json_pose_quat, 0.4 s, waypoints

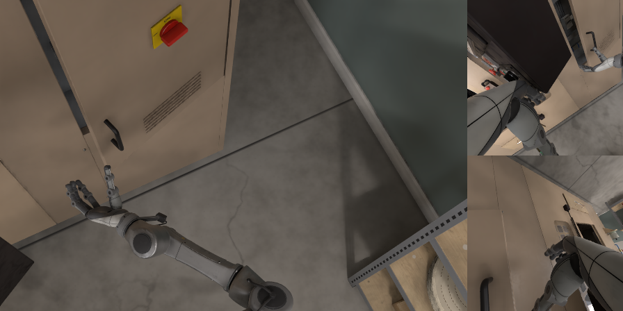R 633 -350 1024, 97 -5 25, 20 76 -62, 104, tips 9 -10 133, 25 112 135, 6 113 135, -11 113 131. L 337 -31 1219, 0 0 -100, -100 0 0, 104, tips 9 10 133, 25 -112 135, 6 -113 135, -11 -113 131. Camera 72 -379 2569, 28 -20 -94, -45 -89 5
{"right": {"position": [0.633, -0.350, 1.024], "rotation": [0.736, -0.191, 0.583, -0.287], "gripper": 0.104, "thumb": [0.009, -0.010, 0.133], "index": [0.025, 0.112, 0.135], "middle": [0.006, 0.113, 0.135], "ring": [-0.011, 0.113, 0.131]}, "left": {"position": [0.337, -0.031, 1.219], "rotation": [0.001, -0.707, 0.707, 0.001], "gripper": 0.104, "thumb": [0.009, 0.010, 0.133], "index": [0.025, -0.112, 0.135], "middle": [0.006, -0.113, 0.135], "ring": [-0.011, -0.113, 0.131]}}

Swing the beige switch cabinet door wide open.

{"right": {"position": [0.651, -0.351, 0.992], "rotation": [0.682, 0.038, 0.661, -0.310], "middle": [0.007, 0.113, 0.135]}, "left": {"rotation": [0.000, -0.707, 0.707, 0.001]}}
